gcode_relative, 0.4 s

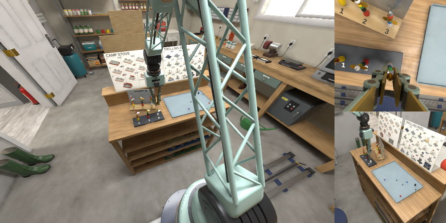R 724 27 1022, 0 -1 -100, 0 -100 1, 14. Camera 57 182 1582, 67 -25 -70, -34 -94 0

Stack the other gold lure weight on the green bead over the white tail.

G91 G1 X-0.5 Y1.2 Z-3.8 A0.0 B0.0 C0.0 S9.6
